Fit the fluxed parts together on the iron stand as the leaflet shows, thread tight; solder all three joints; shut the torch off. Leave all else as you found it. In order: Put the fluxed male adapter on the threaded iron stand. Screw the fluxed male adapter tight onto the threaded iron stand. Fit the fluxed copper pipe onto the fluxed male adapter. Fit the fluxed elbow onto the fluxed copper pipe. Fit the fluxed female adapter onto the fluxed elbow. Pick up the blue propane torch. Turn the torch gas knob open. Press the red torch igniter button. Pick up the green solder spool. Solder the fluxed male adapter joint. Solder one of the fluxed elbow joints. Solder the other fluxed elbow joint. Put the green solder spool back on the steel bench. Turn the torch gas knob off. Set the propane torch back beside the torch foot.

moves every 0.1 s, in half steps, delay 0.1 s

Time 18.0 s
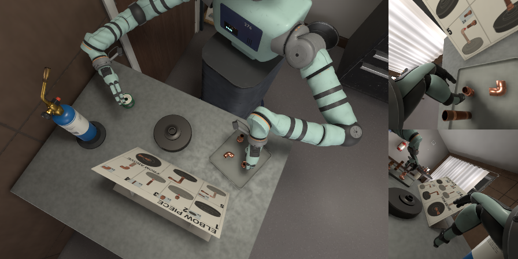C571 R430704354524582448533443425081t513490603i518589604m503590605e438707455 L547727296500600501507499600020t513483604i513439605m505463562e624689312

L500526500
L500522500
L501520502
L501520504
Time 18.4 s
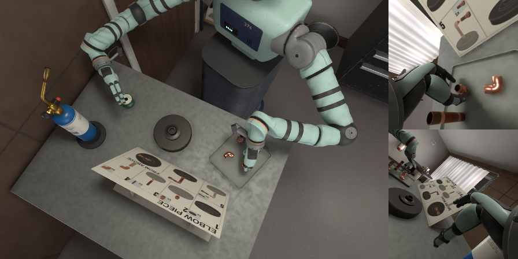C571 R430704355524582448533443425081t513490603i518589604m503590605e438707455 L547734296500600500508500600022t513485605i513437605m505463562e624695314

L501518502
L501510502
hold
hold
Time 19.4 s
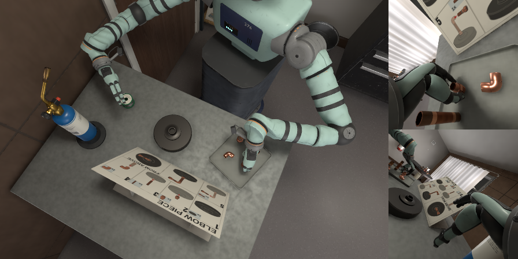C571 R430704355524582448533443425081t513490603i518589604m503590605e438707455 L547738296500600500508500600015t513479605i513441605m505463562e624698315

Lt500495500i500504500
Lt500495500
Lt500495498i500505499m500500499
Lt501489496i502511497m500500497
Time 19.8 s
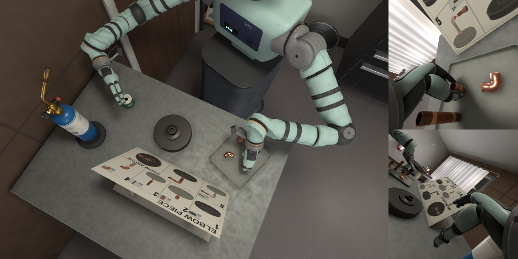C571 R430704355524582448533443425081t513490603i518589604m503590605e438707455 L547738296500600500508500600010t513476605i513443606m505463562e624698315

Lt502484494i503517494
Lt501485495m500500497
Lt501485495m500500497
hold
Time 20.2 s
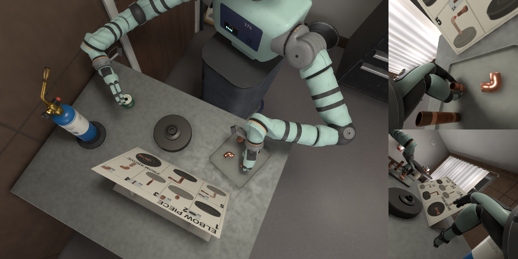C571 R430704354524582448533443425081t513490603i518589604m503590605e438707455 L547738296500600500508500600007t513474604i513445605m506463559e624698315

Lm500500497
hold
hold
Li502515495m500500498
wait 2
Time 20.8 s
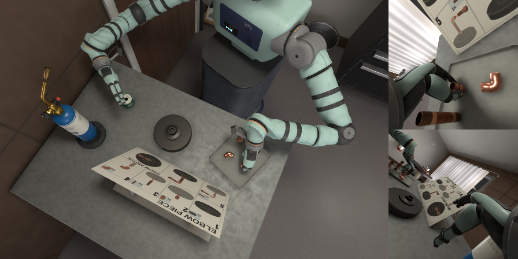C571 R430704354524582448533443425081t513490603i518589604m503590605e438707455 L547738296500600500508500600008t513474604i513445605m506463555e624698315

L501470502m500499498
L499440503
L491418505500498500500
L479410512500496500500
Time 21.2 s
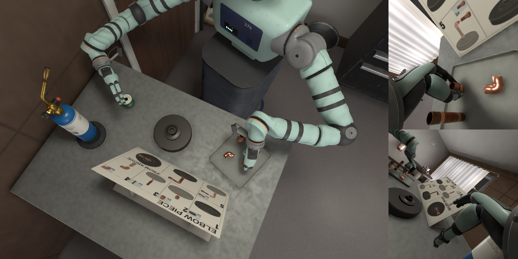C571 R430704354524582448533443425081t513490603i518589604m503590605e438707455 L547731296500600500508500600008t513474604i514445605m506462553e624694314

L451426524500492500500
L425450538500490500500e398444454
L411466543500490500500e383428460
L410476544500490500500e377424473
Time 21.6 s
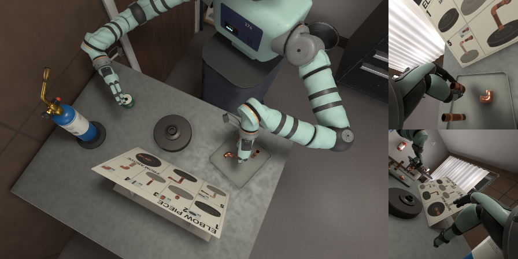C571 R430704354524582448533443425081t513490603i518589604m503590605e438707455 L537717301500600500502500600008t513474604i514445605m506462552e609682305

L407482549502490499500e372402487
L408486551503490501500e367358510
L409490548501488502500t503485495e364348537
Re499498496 L410496544501488502500e368380557
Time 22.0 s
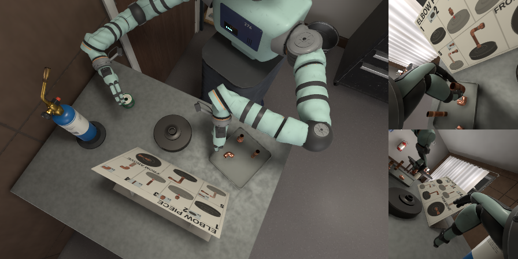C571 R429704354524582448533443425081t513490603i518589604m503590605e438706455 L516714311501600500494500600008t513474604i514445605m506462552e580658303

L410502544501488502500e375424567
L410510544501490502500e387458569
L410514544499490503500e393490569
L413514542499490503500e406512564
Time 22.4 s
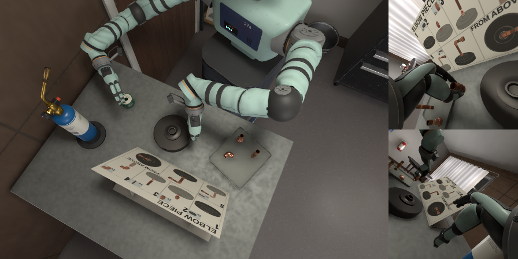C571 R429704355524582448533443425081t513490603i518589604m503590605e438706456 L495716321501600500484500599008t514474604i514445605m506462552e552638317

Re501502496 L427514539501490502500e426526553
L445514531501492502500
L470520517
L492526507
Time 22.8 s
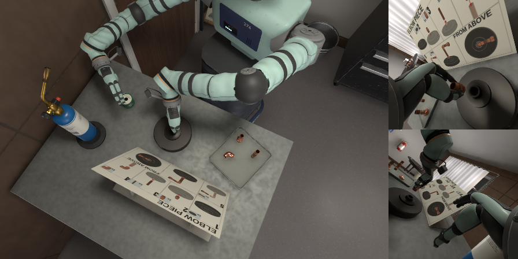C571 R429704355524582448533443425081t513490603i518589604m503590605e438706456 L478719329500600500476500597008t514474604i514445605m506462552e535642330

L503516501
hold
hold
hold
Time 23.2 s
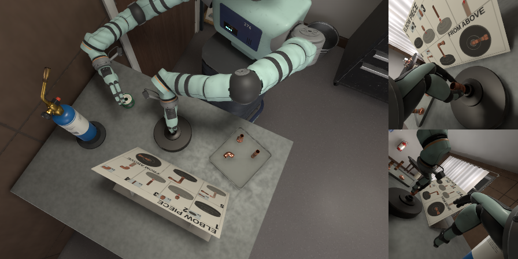C571 R429704355524582448533443425081t513490603i518589604m503590605e438706455 L476723330500600500476500597008t514474604i514445605m506462552e533645331

hold
hold
L504496499
hold
hold
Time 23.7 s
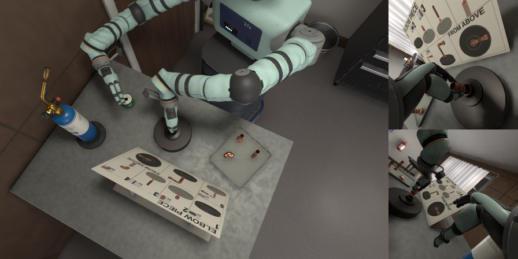C571 R429704355524582448533443425081t513490603i518589604m503590605e438706456 L476723330500600500476500597008t514474604i514445605m506462552e533645331

L502502499
L501508497
L501508496
L501506496
L502504499
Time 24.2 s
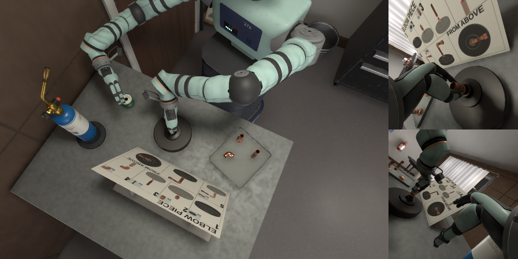C571 R429704355524582448533443425081t513490603i518589604m503590605e438706456 L476725329500600500476500597008t514474604i514445605m506462552e533646331

Lt500485495
L503496501
hold
hold
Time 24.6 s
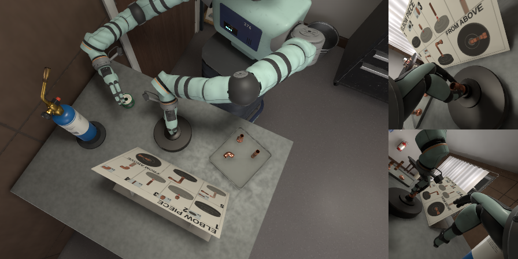C571 R429704355524582448533443425081t513490603i518589604m503590605e438706456 L476726329500600500476500597008t513474604i514445605m506462552e533647331

hold
L503498501
L501500502
L501500502
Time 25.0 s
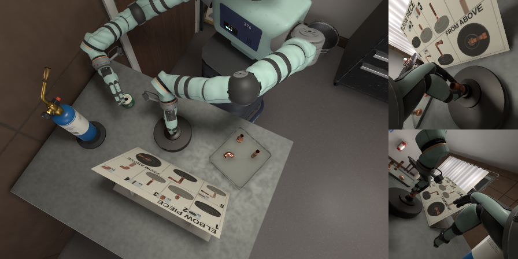C571 R429704355524582448533443425081t513490603i518589604m503590605e438706456 L476726329500600500476500597008t513474604i514445605m506462552e533647331

L503500501
L504502501
L504502501
L502502499
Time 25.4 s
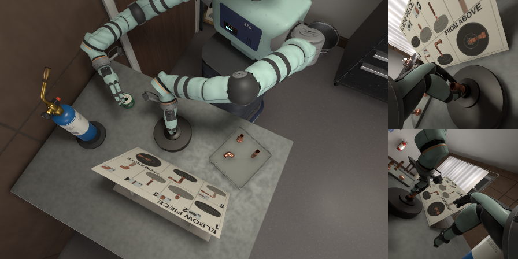C571 R429704355524582448533443425081t513490603i518589604m503590605e438706456 L476727330500600500476500597008t513474604i514445605m506462552e532647331

L502502499
L503502501
L504502501
hold
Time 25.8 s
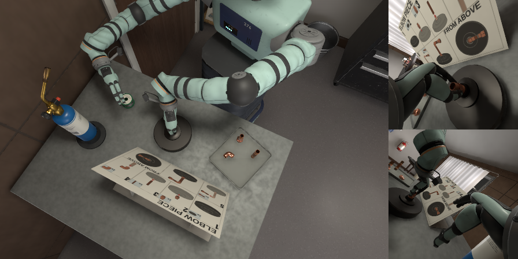C571 R429704355524582448533443425081t513490603i518589604m503590605e438706456 L475728330500600500476500597008t513474604i514445605m506462552e532648331

hold
hold
L504498499502550499500
L504500499502600499500
L504500499501614502500
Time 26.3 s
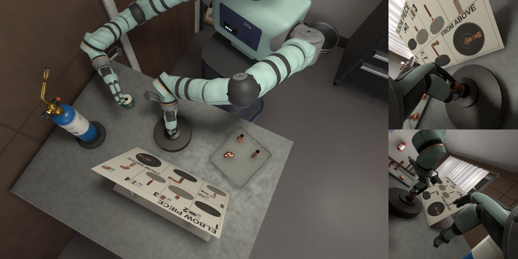C571 R429704355524582448533443425081t513490603i518589604m503590605e438706455 L475728330500600500492500600008t513474604i513445605m506462552e535649328

L504498499501616502500
L502498499501618502500
L502500499501618502500
L502498499501610502500e570520464
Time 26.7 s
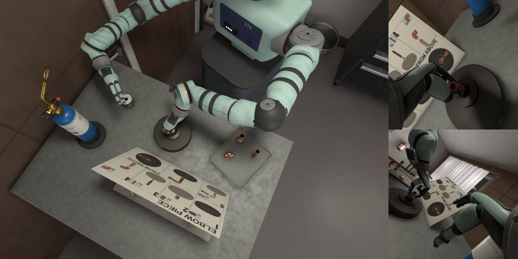C571 R430704355524582448533443425081t513490603i518589604m503590605e438706455 L475728329501600500572499570008t514475604i513445605m506462552e553655312

L503500501503602501500e543498482
L503500501503594501500
L499498498501586502500e514524493
L499498498501582502500t503485495e513574489
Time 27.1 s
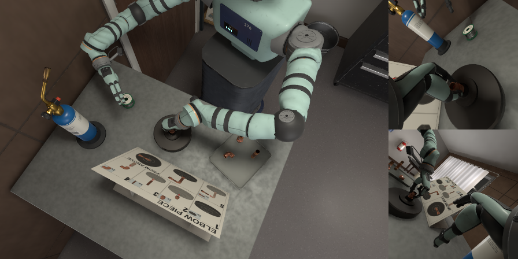C571 R429704355524582448533443425081t513490603i518589604m503590605e438707455 L476728329502600500600498498008t513474604i513445605m506462552e563656307

L500498500503592501500e501608496
L500500500503608501500
L500498500503616501500t500484495
L501498502503616501500
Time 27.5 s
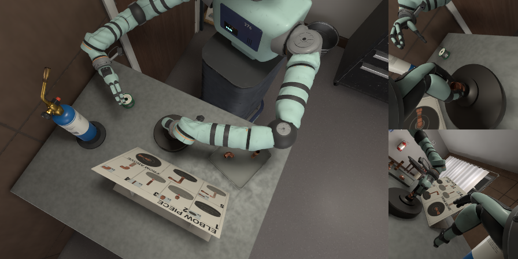C571 R430704355524582448533443425081t513490603i518589604m503590605e438707456 L475728329501600499574499433008t516475604i513445605m506462552e562673307

L501498504503582501500
L501498502501534502500
Lt498485495
hold
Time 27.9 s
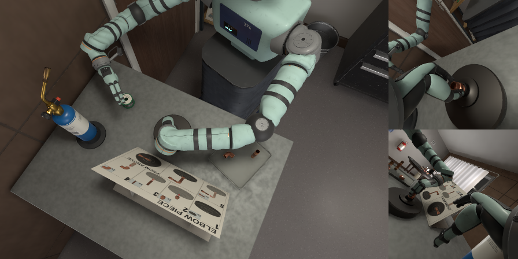C571 R429704355524582448533443425081t513490603i518589604m503590605e438706455 L475728329500600501525501403008t516474604i513445605m506462552e550678314

Lt498486496i502514496
Lt499494498i500506498
Lt501500500i500499500
Lt500501500
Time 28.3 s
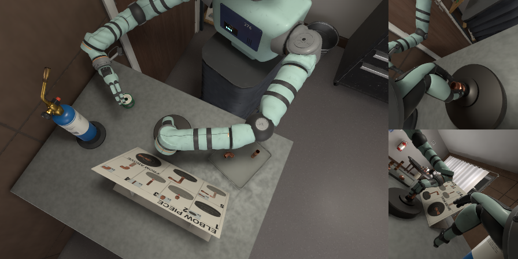C571 R429704355524582448533443425081t513490603i518589604m503590605e438706456 L475728329500600500524500403009t516475604i513445605m506462552e550678314

Lt500501500i500498500
Lt500502500i500498500
Lt500503500i500497500
Li500499500
Lt499503500m500501502
Lt498503500m500501505
Lt497502500i499499500m500500506e496512506
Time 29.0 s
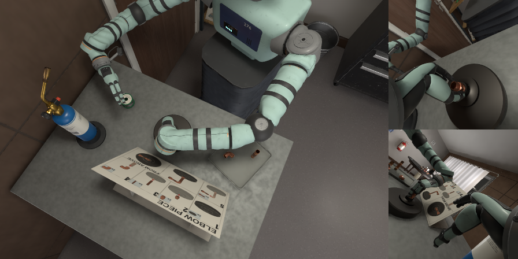C571 R429704355524582448533443425081t513490603i518589604m503590605e438706456 L475728329500600500524500403015t516479604i513441605m506462553e550678314

L503496501499466498500m500500505
L503496501499416498500m500500505
L506498500498390501500m500501503
L506496500499384503500m500500502
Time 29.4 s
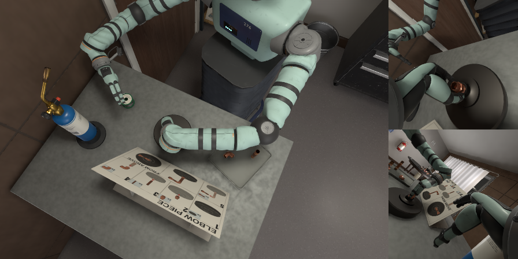C571 R429704355524582448533443425081t513490603i518589604m503590605e438706456 L475728329502600499552499415017t513481604i512440605m506463560e557679310

L504494501501388504500m500500501
L503494503501398504500
L502496506501402502500
L501496504500398500500e477492506
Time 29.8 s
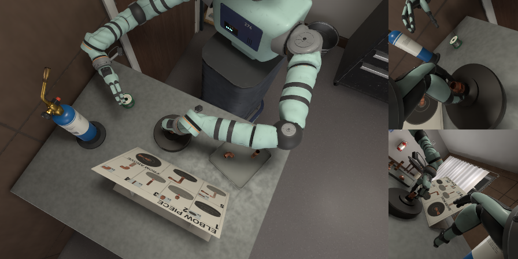C571 R430704355524582448533443425081t513490603i518589604m503590605e438706456 L475728329501600500598499483017t513481604i512440605m506464562e567668305

L501494502498394501500
L500494500498388501500
L501494502498384501500
L501496502496384501500
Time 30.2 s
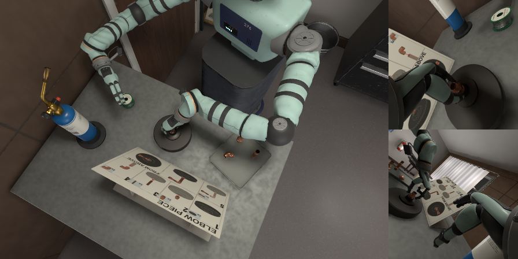C571 R429704355524582448533443425081t513490603i518589604m503590605e438707455 L475728329501600502580498560017t513481604i512440605m506464562e558666308

L503496501496388499500
L503494501497400497500
L503494501497414497500e432462563
L503496503499430498500e435432577
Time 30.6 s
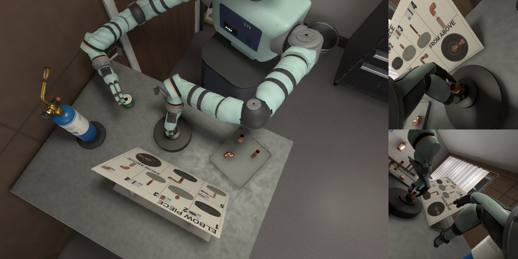C571 R429704355524582448533443425081t513490603i518589604m503590605e438707455 L475728329500600501510499600017t513481604i512440605m506464562e541660320

L503494501500460500500e457442558
L504490499498486501500
hold
hold
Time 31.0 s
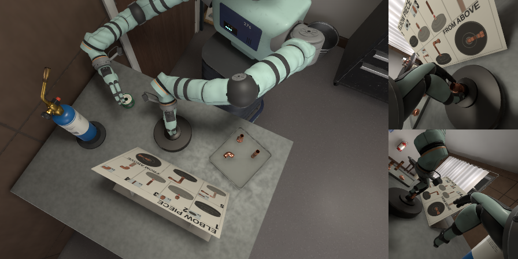C571 R429704355524582448533443425081t513490603i518589604m503590605e438706456 L475728330500600500476500597017t513481604i512440605m506464562e532649330

hold
Lt499499500i500499500
Lt499495500i500504500
Lt500495500
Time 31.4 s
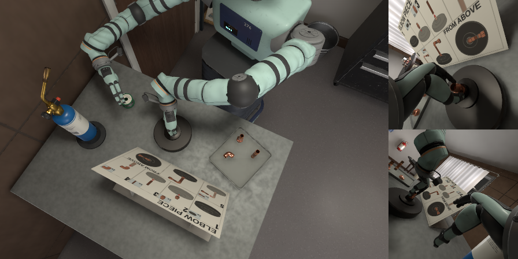C571 R429704355524582448533443425081t513490603i518589604m503590605e438706455 L475728329500600500476500597017t513481604i512440605m506464562e532649330

Lt500495500
Lt500496500i500504500
Lt500501500i500504500
Lt500498499i500501500
Lt500491497i501506498m500500499
Lt501485496i502512496m500500497
Lt502483495i503514495
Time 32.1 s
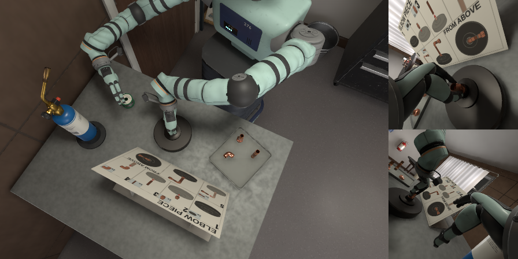C571 R429704355524582448533443425081t513490603i518589604m503590605e438706455 L475728329500600500476500597009t513476604i512445605m506464562e532649330

Lm500500497
Li502514496m500500497
hold
Lm500500497
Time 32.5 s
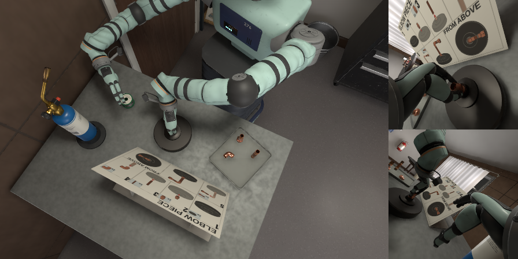C571 R429704355524582448533443425081t513490603i518589604m503590605e438706455 L475728329500600500476500597008t513475604i514446605m506463558e532649330

hold
hold
Lm500499498
L502498499500530500500
L502498499500580500500
